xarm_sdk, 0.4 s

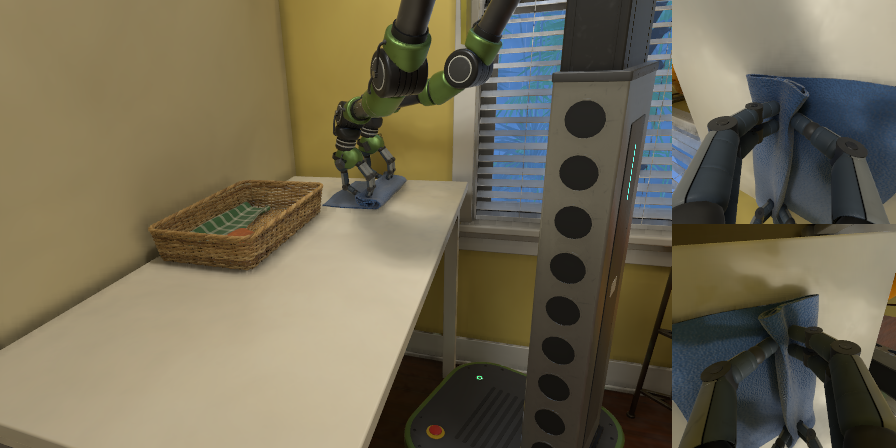R 565 -250 819, -40 -12 -91, -87 -25 42, 10, tips 0 -15 143, 12 12 147, -12 11 147. L 507 -61 817, -40 -12 -91, 87 25 -42, 11, tips 0 16 144, 12 -13 147, -12 -12 147. Base. Camera -321 984 1220, 63 -69 -35, -75 -65 -7
right.set_servo_cartesian([564.6, -250.2, 818.9, 155.3, 0.0, -74.0])
right.set_gripper_position(66)
right.move_thumb(0.0, -15.2, 143.4)
right.move_index(11.5, 12.5, 146.7)
right.move_middle(-11.5, 10.8, 147.3)
left.set_servo_cartesian([507.5, -61.4, 817.1, -155.1, 0.3, 106.0])
left.set_gripper_position(73)
left.move_thumb(0.0, 15.5, 143.7)
left.move_index(11.5, -12.7, 147.1)
left.move_middle(-11.5, -12.0, 146.7)
base.move(0.0, 0.0, 0.0)

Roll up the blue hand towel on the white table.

right.set_servo_cartesian([578.0, -246.6, 823.9, 167.0, 0.0, -74.0])
right.set_gripper_position(370)
right.move_thumb(0.0, -36.2, 145.3)
right.move_index(11.5, 35.8, 146.4)
right.move_middle(-11.5, 35.0, 146.3)
left.set_servo_cartesian([521.6, -57.8, 822.0, -166.7, 0.5, 106.0])
left.set_gripper_position(370)
left.move_thumb(0.0, 36.2, 145.4)
left.move_index(11.5, -35.5, 146.3)
left.move_middle(-11.5, -35.1, 146.6)
base.move(0.0, -0.1, 0.0)
